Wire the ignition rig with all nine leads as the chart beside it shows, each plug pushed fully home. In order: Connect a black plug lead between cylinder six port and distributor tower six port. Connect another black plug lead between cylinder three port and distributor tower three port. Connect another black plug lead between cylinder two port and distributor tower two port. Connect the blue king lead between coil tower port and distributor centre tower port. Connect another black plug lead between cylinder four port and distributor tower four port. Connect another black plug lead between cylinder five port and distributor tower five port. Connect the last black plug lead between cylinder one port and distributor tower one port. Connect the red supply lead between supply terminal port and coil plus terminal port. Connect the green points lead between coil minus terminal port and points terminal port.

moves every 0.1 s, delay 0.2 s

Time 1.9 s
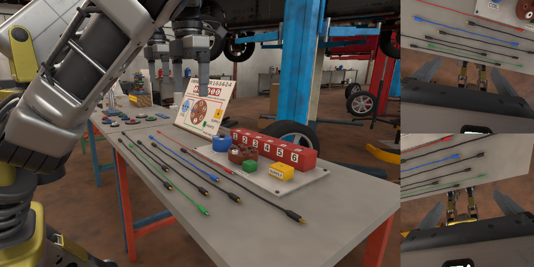C516 R494516395500600500555500416110e488474324 L462513468500600500555500416110e392472478

hold
B505500500
B518500500
B534500500
B546500500
B550500499
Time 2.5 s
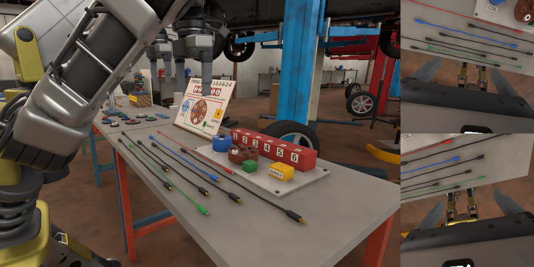C516 R497515397500600500555500416110e491474326 L466513470501600500555500416110e394472480

B545500499
B533500500
B517500500
hold
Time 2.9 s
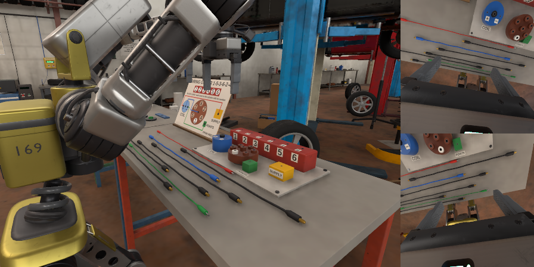C516 R515516409499600500554500416110e507474337 L484514482500600500555500416110e411472491

hold
hold
hold
hold
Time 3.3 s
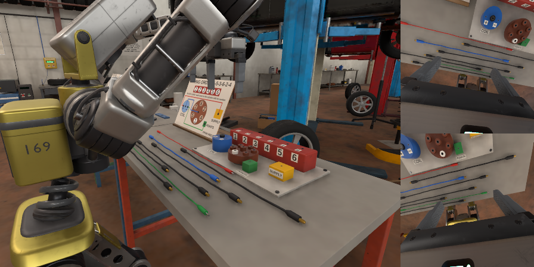C516 R516516410500600500555500416110e511474339 L485513482500600500554500416110e415472493

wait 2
R500498500 L500498500
R500492500e500492500 L500492500e500492500
R500484500e500483500 L500484500e500483500
R500478500e500478500 L500478500e500478500
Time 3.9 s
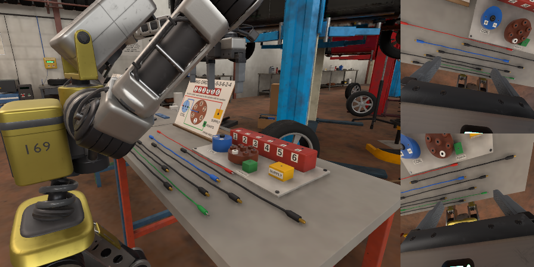C516 R516515410500600500554500416110e511474339 L485513483500600500555500416110e415472493

R500474500e499478501 L500474500e501478499
R500476500e499479501 L500476500e501479499
R500479500e500480500 L500479500e500480500
R500479500e500480500 L500479500e500479500
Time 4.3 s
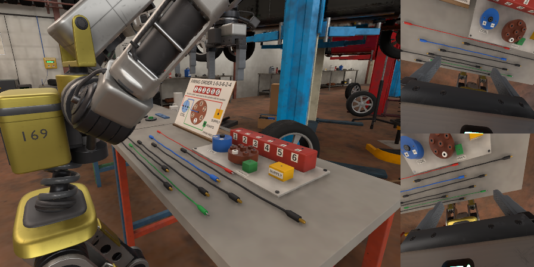C516 R517508410500600500554500416110e511465339 L485506483500600500555500416110e415464493

R500480500e500479500 L500480500e500479500
R500480500e500479500 L500480500e500479500
R500480500e500479500 L500480500e500480501
R500479500e500480500 L500480500e500480500
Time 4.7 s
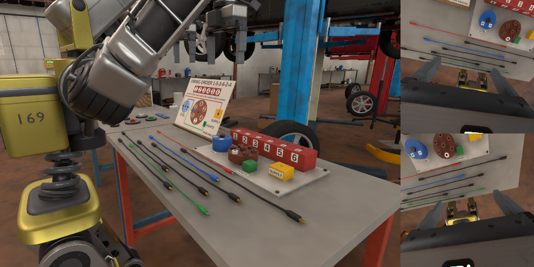C516 R517497410500600500555500416110e511456339 L485495483500600500554500416110e415455493

R500481500e500481500 L500481500e500480500
R500485500e501481499 L500484500e499481501
R500492500e502486499 L500491500e499486502
hold
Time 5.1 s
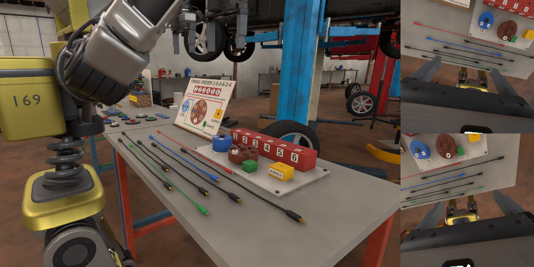C516 R516488410500600500555500416110e511447339 L485486483500600500555500416110e415446493

hold
L500500500
hold
hold
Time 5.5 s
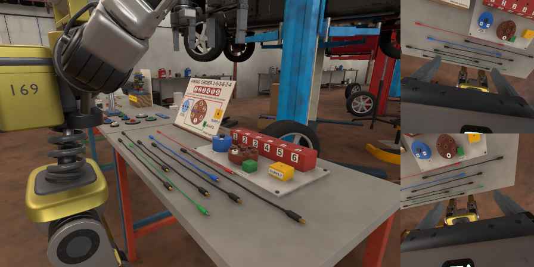C516 R517486410500600500554500416110e511444339 L485484483500600500555500416110e415443493

B499500503
B499500510
B500500521
B501500532
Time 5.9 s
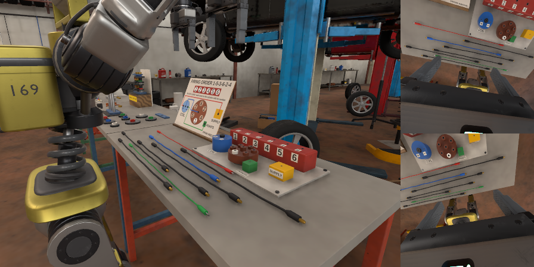C516 R516486410500600500555500416110e511444339 L485484483500600500555500416110e415443493

B500500541
R500500501 L499500501 B500500550
B500500558
R499500501 B500500565
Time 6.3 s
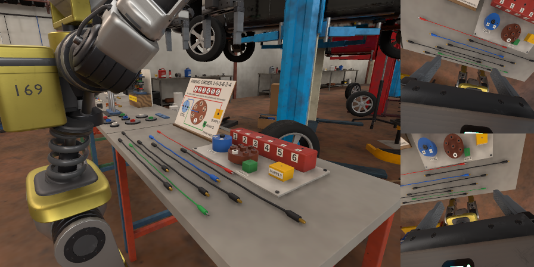C516 R515486417500600500561500420110e515444348 L478484487500600500561500420110e406443493

B500500570
B500500575
B500500578
B500500580
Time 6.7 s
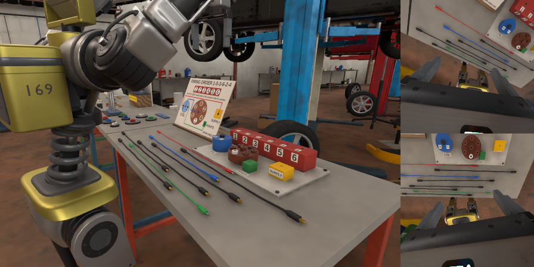C516 R508486435500600500574500433110e521444368 L459484497500600500574500433110e386443488

B500500580
B500500578
B500500575
B500500571
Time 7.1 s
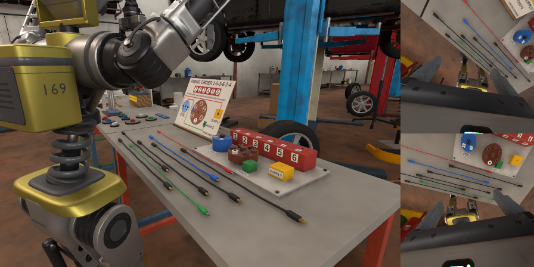C516 R493486457500600500589500455110e524444393 L429484504500600500589500455110e363443478

B500500566
B500500560
B500500552
B500500543
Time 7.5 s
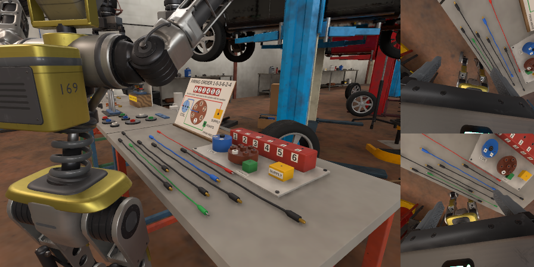C516 R477486472500600500597500475110e521444416 L405484504500600500597500475110e346443464

B500500533
L501500500 B500500523
R501500500 B500500513
R502500499
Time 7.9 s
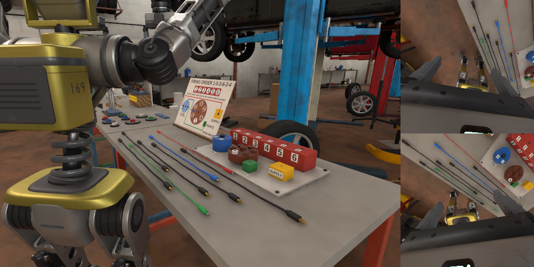C516 R466486478500600500599500487110e516444430 L390484501500600500599500487110e336443454

L501500500
hold
hold
hold
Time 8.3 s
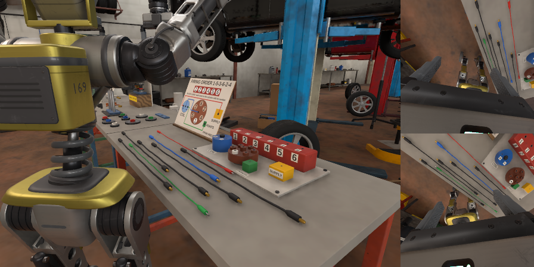C516 R464486480500600500600500491110e516444431 L387484500500600500600500491110e335443452

R496500504500502504500 L504503502500499497500
R492500510501504509500 L511507504500498494500
R486500519502508517500 L520514509499496488500
R481499528503512525500 L528519512499493482500
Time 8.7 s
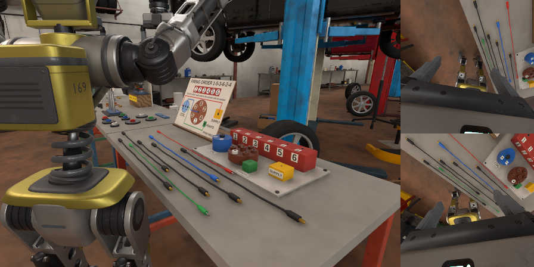C516 R462486481496600500599504489110e516444432 L388485501503600500600497492110e335443452

R483498536503517531500e517520504 L530521515498489479500
R488497539503520533500e520522501 L529520516497487477500
R498496540502523532500 L525519517497485476500
R508497541502525531500 L519516517496484477500e482520504
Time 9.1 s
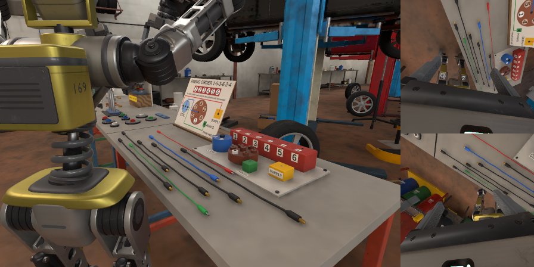C516 R456485494459591509586541470110e521451434 L400493506529596499596471504110e333449457

R521500540503526529500 L510513518495482478500e481519501
R533504537502526527500 L504511518495481479500e479520498
R542507534502526524500 L497509518495481481500e478520496
R547509532502526522495 L493508518495481482495e479519495
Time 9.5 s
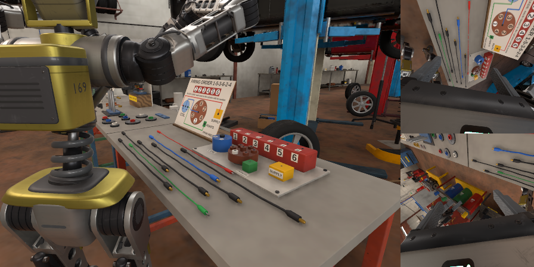C516 R460485509434569530550570450110e531462431 L407499512556583503580446526110e326457460

R551510529502526521500 L491507519495481483500e480518493
R553511528502526520489 L489507518495481484493e482517492
R554510527502526520500 L488506518495481484500e483516492
R555511526502526520492 L488505518496481484493e484516492
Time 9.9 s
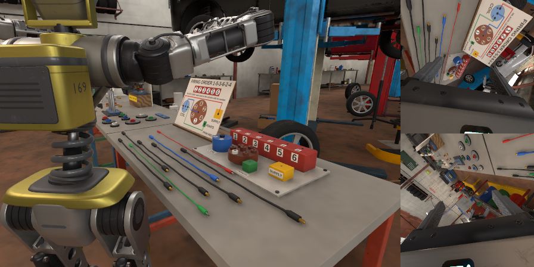C516 R480488523432543559502582442105e541474423 L405502521574566515551431551105e317466458

R556511524502526520500 L488506518495482484500e486516492
R556511523502526520493 L487506517495482483492e488516493
R556512521502527521500 L486506517495481483500
R556513518502527521493 L486507517495480483493
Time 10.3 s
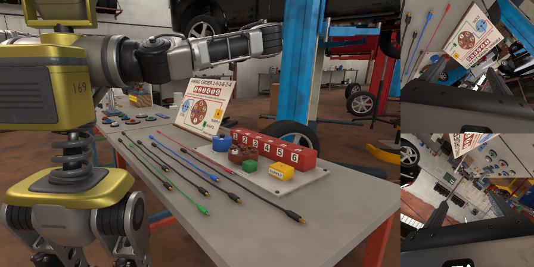C516 R507493534453520586451575456082e545483417 L399505529581547535513428568083e310473455

R556514513502527522500 L486507517494479482500
R556516509501528522492 L485508516494479482493
R554519504501529522500 L483509515494480483500
R553521500502529521493 L482508514493480483493
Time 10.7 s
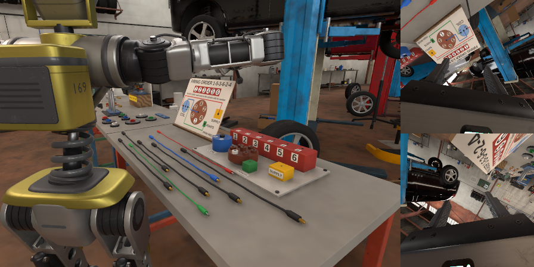C516 R528498541482508598420557481075e546488415 L394508536578532553478434572076e306479452

R553525493501529521500 L481508514493479483500
R553527488501529521492 L480509513493478484493
R552528482501528521500 L478510511492478484500
R550529479501528520493 L477510510492478485493
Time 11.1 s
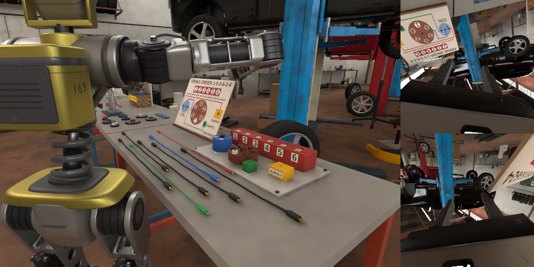C516 R555509539528508596406524525052e546489416 L385512543563519576437455564055e303484450

R550530475501527519500 L477511508492479486500
R549530472501526519493 L476511507492479487493
R550529469501526519500 L475511506491478488500
R549528467501526518492 L475511505491478490493
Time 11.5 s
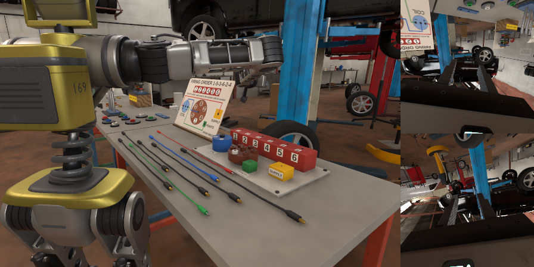C516 R577522529560519578421497562038e546491417 L375517547540518590412479543041e303485451

R549529465501525517500 L475512504492478491500
R548527464501524517497 L474513502493478491496
R547526462502523517500 L474513501493477492500
R545526461502523516500e498501505 L474513500493476493500
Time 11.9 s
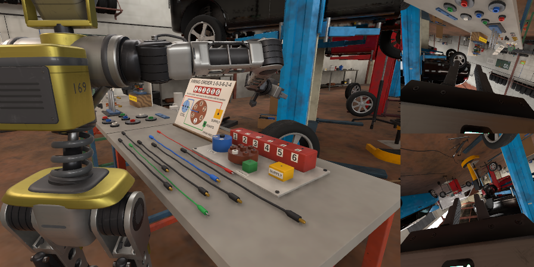C516 R595533515576534555449479583030e546493417 L366521549516525596402495517034e305484453

R542527459502524517500e497500505 L474515497494476494500
R536528457502524518500 L474518494494476495500
R526531455503524519500 L474520489493476495500
R515534455503525521500 L477521484492476494500
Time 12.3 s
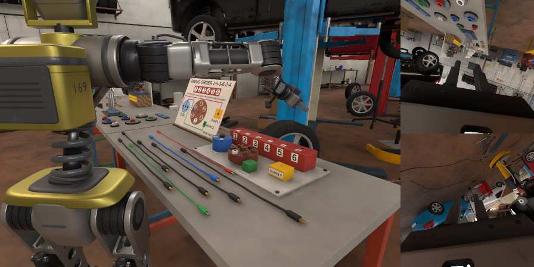C516 R617546496579555525493467594027e546494418 L353528549482536591403507478030e308484457

R501536457503525523500 L479524478491477494500
R488536460503525525500 L481525473490478494500
R477534464503524527500 L483526468489479494500
R468531469504523528500 L486525465488481494500
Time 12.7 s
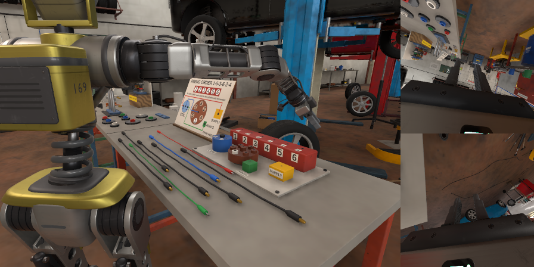C516 R620561477563578502538467586027e545497420 L343538541456549575417510445030e312486460

R463526475503522527500 L489524465488483494500e498503499
R462520481503519525500 L492521467490486495500e499501499
R468513489503514520500 L494516473492489496500
R476508493502509515500 L496510481494492497500
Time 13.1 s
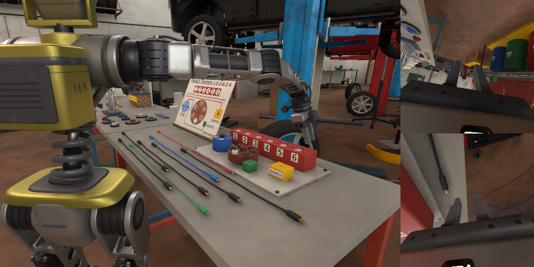C516 R607574464526596492574485565027e546500418 L337548527443565551436505423030e312488461

R485504497501506509500 L498506488496496498500
R491503498500503505500 L499504493497498499500
L500502497
R499500500500500501500
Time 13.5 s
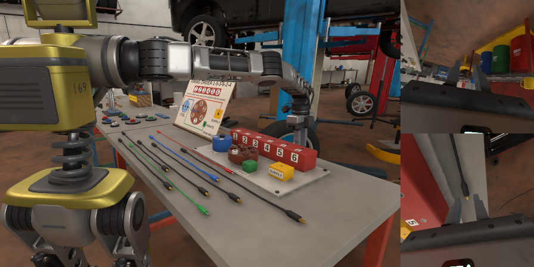C516 R598577462506600493584498555027e546501416 L335553519441570540444501417030e311489460

R500500500
hold
R500501500
R500507500
R501515501499501500500
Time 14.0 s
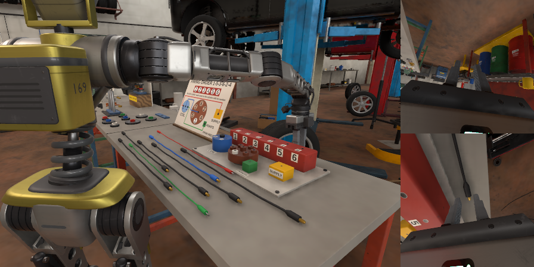C516 R597577462505600493584500555027e546502416 L335553518441571539445500417030e311489460

R501518501
R500518501 L500500500
R500515500
R500511500
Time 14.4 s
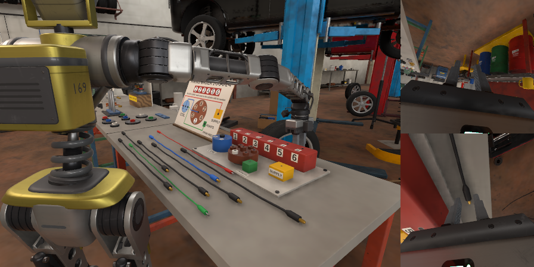C516 R597582462505600492584500554027e545504419 L335553519441571539444500417030e311489460

R500507500
R500504500
hold
hold
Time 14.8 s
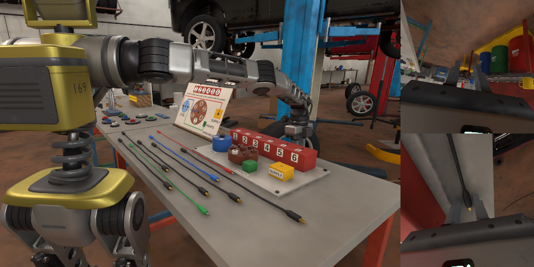C516 R597587462505600492584500554027e544507422 L335553518441571539444500417030e311489460

R500502500500500500473
hold
hold
hold
hold
